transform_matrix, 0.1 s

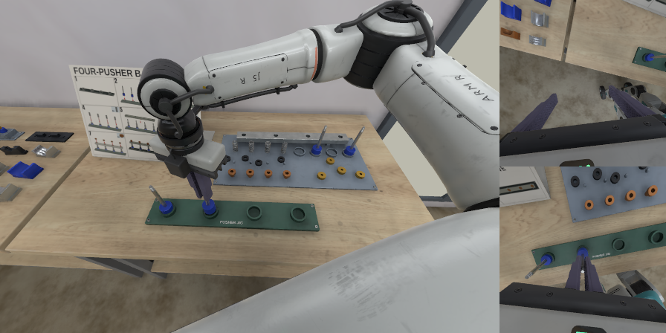R 396 -1 106, 0 0 -100, -67 -74 0, 9. L 392 442 257, 0 0 -100, 0 -100 0, 128. Base. Head -20 50. Camera 143 -26 480, 60 -22 -77, -34 -94 0
right matrix: 0.739 -0.673 -0.002 0.396 -0.673 -0.739 0.002 -0.001 -0.003 0.000 -1.000 0.106; gripper: 0.009
left matrix: 1.000 0.000 0.000 0.392 0.000 -1.000 0.000 0.442 0.000 0.000 -1.000 0.257; gripper: 0.128
base: 0.000 0.000 0.000
head: -0.349 0.871

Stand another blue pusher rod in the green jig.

right matrix: 0.739 -0.674 0.000 0.396 -0.674 -0.739 0.003 -0.001 -0.002 -0.002 -1.000 0.096; gripper: 0.000
left matrix: 1.000 0.000 0.000 0.391 0.000 -1.000 0.000 0.443 0.000 0.000 -1.000 0.257
head: -0.347 0.871
